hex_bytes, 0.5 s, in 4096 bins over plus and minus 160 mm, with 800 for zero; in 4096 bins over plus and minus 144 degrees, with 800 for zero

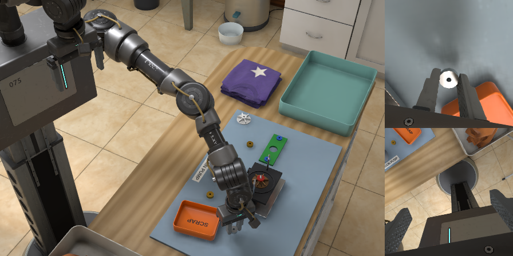R -283 808 968, 0 100 0, -73 0 -69, 110. L 125 1388 896, -1 100 0, -92 0 -39, 25. Base. Camera 2281, 0 72 70, 100 1 0

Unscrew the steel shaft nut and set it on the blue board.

8008008008008008000008037FF92D80380281EDD5800800800
